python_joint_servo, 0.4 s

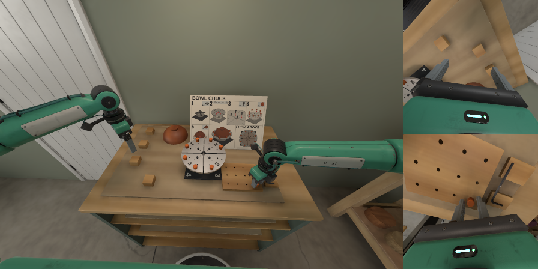R joints 94 54 -114 125 -100 71 44, 451 -232 47, 0 1 -100, 48 -88 0, 29. L joints 90 62 -85 109 91 -95 2, 546 341 187, -1 0 -100, 70 71 0, 104. Torso joints 656. Base. Camera 139 3 604, 75 3 -66, 3 -100 0
right.servo_j([1.648, 0.937, -1.993, 2.180, -1.749, 1.243, 0.761])
right.gripper.move(0.029)
left.servo_j([1.563, 1.085, -1.478, 1.896, 1.595, -1.657, 0.037])
left.gripper.move(0.104)
torso.move(0.656)
base.move(0.000, 0.000, 0.000)

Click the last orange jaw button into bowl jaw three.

right.servo_j([1.648, 0.938, -1.993, 2.185, -1.758, 1.242, 0.767])
right.gripper.move(0.000)
